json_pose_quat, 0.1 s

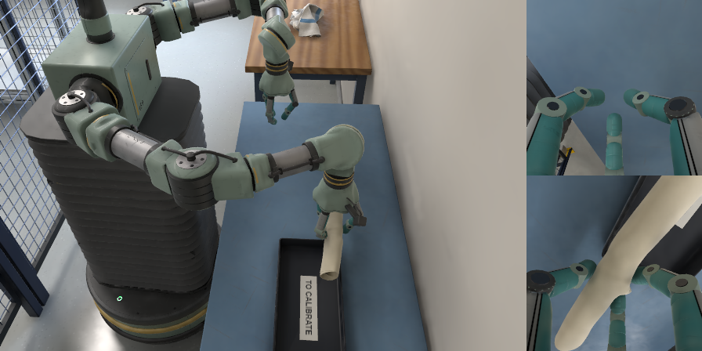R 615 -311 876, 0 0 -100, -100 -2 0, 35, tips 0 -30 147, 18 16 145, -17 15 145. L 453 71 893, 0 0 -100, 98 21 0, 25, tips 0 20 147, 17 -10 146, -18 -10 146. Base. Camera 557 -966 1661, -10 71 -69, 99 12 -2
{"right": {"position": [0.615, -0.311, 0.876], "rotation": [0.001, 0.714, -0.700, 0.000], "gripper": 0.035, "thumb": [0.000, -0.030, 0.147], "index": [0.018, 0.016, 0.145], "middle": [-0.017, 0.015, 0.145]}, "left": {"position": [0.453, 0.071, 0.893], "rotation": [0.001, 0.629, 0.777, 0.001], "gripper": 0.025, "thumb": [0.000, 0.020, 0.147], "index": [0.017, -0.010, 0.146], "middle": [-0.018, -0.010, 0.146]}, "base": [0.000, 0.000, 0.000]}

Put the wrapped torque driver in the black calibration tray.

{"right": {"position": [0.607, -0.380, 0.877], "rotation": [0.001, 0.720, -0.694, 0.000], "gripper": 0.021, "thumb": [0.000, -0.016, 0.143], "index": [0.012, 0.007, 0.142], "middle": [-0.011, 0.007, 0.142]}, "left": {"thumb": [0.000, 0.021, 0.146], "index": [0.018, -0.010, 0.146], "middle": [-0.018, -0.010, 0.147]}}
